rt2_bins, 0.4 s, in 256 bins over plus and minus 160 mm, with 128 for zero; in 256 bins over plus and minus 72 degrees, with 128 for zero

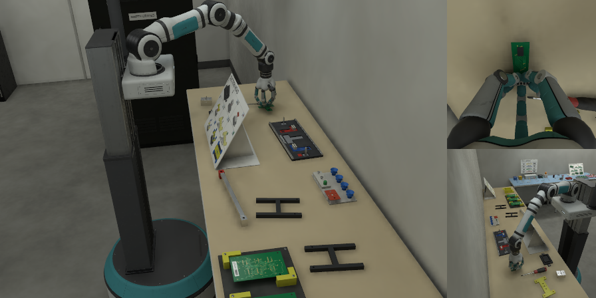R 623 341 36, 0 0 -100, -67 74 0, 15, tips 0 -11 146, 11 -4 145, 13 17 146, -8 12 148, -22 -7 146. Base. Camera 228 -1739 977, 6 87 -50, 99 -10 -5

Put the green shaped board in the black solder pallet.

0 128 128 146 128 128 128 254 128 128 128 129 128 129 128 128 128 129 128 127 128 128 128 128 128 128
